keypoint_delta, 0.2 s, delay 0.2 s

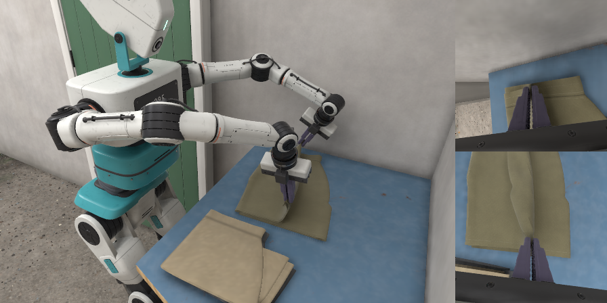R 189 629 820, 20 94 28, 89 -5 -45, 4. L 313 661 1231, -22 84 50, 79 46 -41, 5. Base. Camera 1533, 0 50 87, 100 -1 0

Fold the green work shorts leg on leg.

R520527490509500495501500499 L508513495500499501507503498
